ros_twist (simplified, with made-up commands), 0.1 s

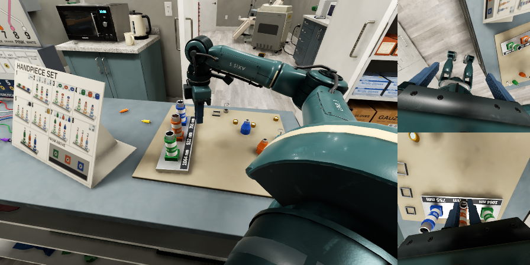R 433 -433 121, 0 1 -100, -81 58 0, 19. L 353 7 401, 0 0 -100, 0 -100 0, 110. Base. Head -47 38. Camera 88 -63 454, 54 -58 -62, -73 -68 0

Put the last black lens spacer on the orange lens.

right_twist: {linear: {x: 0.152, y: 0.123, z: 0.114}, angular: {x: 0.01, y: 0.01, z: 0.18}}
right_gripper: {position: 0.013}
left_twist: {linear: {x: 0.000, y: 0.000, z: 0.000}, angular: {x: 0.00, y: 0.00, z: 0.00}}
left_gripper: {position: 0.110}
cmd_vel: {linear: {x: 0.000, y: 0.000}, angular: {z: 0.00}}
head: {pan: 0.00, tilt: 0.00}
